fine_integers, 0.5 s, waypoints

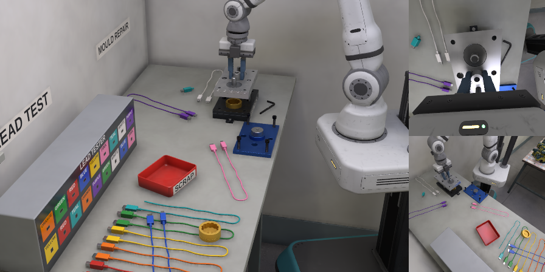R 405 -234 117, 0 1 -100, -94 35 1, 26. Camera 700 1520 881, -9 -87 -49, -99 11 -1
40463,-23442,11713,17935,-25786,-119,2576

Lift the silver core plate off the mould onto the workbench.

37535,-26465,14597,17941,-25796,-87,1521
